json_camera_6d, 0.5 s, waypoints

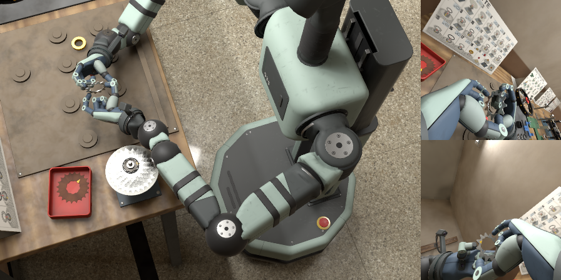R -270 -128 1562, 43 74 -52, -81 7 -58, 37, tips 13 5 95, 13 74 96, 5 36 62, -8 34 55. L -271 -127 1565, -31 -88 35, 83 -44 -35, 29, tips 13 -12 91, 13 -68 92, 5 -38 53, -8 -36 47. Base. Camera 2453, 1 -37 -93
{"right": {"position": [-0.270, -0.128, 1.562], "rotation": [0.391, -0.670, -0.631, -0.815, 0.067, -0.576], "gripper": 0.037, "thumb": [0.013, 0.005, 0.095], "index": [0.013, 0.074, 0.096], "middle": [0.005, 0.036, 0.062], "ring": [-0.008, 0.034, 0.055]}, "left": {"position": [-0.271, -0.127, 1.565], "rotation": [-0.465, -0.177, -0.867, 0.828, -0.435, -0.355], "gripper": 0.029, "thumb": [0.013, -0.012, 0.091], "index": [0.013, -0.068, 0.092], "middle": [0.005, -0.038, 0.053], "ring": [-0.008, -0.036, 0.047]}, "base": [0.000, 0.000, 0.000]}

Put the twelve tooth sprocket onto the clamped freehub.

{"right": {"position": [-0.269, -0.124, 1.559], "rotation": [0.391, -0.670, -0.631, -0.815, 0.067, -0.576], "gripper": 0.037, "thumb": [0.013, 0.005, 0.095], "index": [0.013, 0.073, 0.096], "middle": [0.005, 0.037, 0.062], "ring": [-0.008, 0.034, 0.055]}, "left": {"position": [-0.271, -0.127, 1.565], "rotation": [-0.466, -0.177, -0.867, 0.827, -0.436, -0.356], "gripper": 0.014, "thumb": [0.013, -0.018, 0.089], "index": [0.014, -0.059, 0.089], "middle": [0.005, -0.038, 0.053], "ring": [-0.008, -0.035, 0.047]}, "base": [0.000, 0.000, 0.000]}
